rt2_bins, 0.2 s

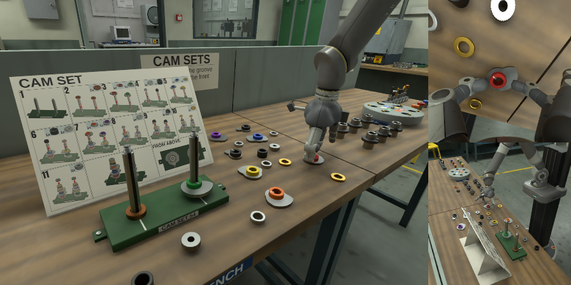R 464 -159 23, 0 -1 -100, 22 -98 1, 44, tips 0 -35 158, 30 125 157, 0 33 160, -30 125 157. Camera 206 516 362, 65 -63 -43, -68 -73 3

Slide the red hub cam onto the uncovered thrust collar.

0 128 128 119 128 128 128 181 128 128 128 128 128 128 128 128 128 128 128 128
